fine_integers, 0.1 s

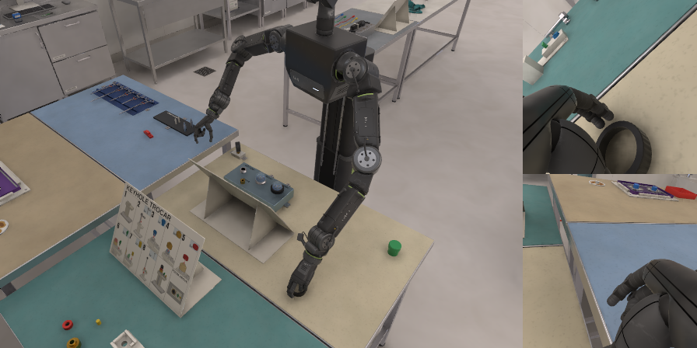R 440 -331 161, 22 41 -88, 88 -47 0, 32, tips 13 8 104, 13 70 105, 5 37 62, -8 34 55, -18 33 50. L 529 451 20, -1 0 -100, -98 -22 1, 72, tips 13 3 104, 20 -81 105, 5 -81 105, -9 -34 56, -18 -33 50. Base. Camera 1054 987 1154, -44 -62 -64, -81 59 -2
43952,-33102,16058,-24261,-14582,-6002,3236,1307,845,10434,1259,7002,10541,538,3680,6198,-815,3415,5522,-1825,3263,4970,52916,45125,2006,24502,-19592,-49,7187,1254,306,10445,1972,-8146,10541,533,-8136,10533,-864,-3361,5555,-1809,-3289,4982,0,0,0

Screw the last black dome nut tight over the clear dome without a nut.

43945,-33111,16049,-24252,-14577,-6003,3232,1312,811,10435,1263,7065,10535,539,3681,6207,-816,3419,5534,-1809,3291,4919,52902,45143,1513,24646,-19527,-55,7193,1262,266,10448,1967,-8142,10543,529,-8120,10532,-869,-3354,5558,-1755,-3327,4898,0,10,-1
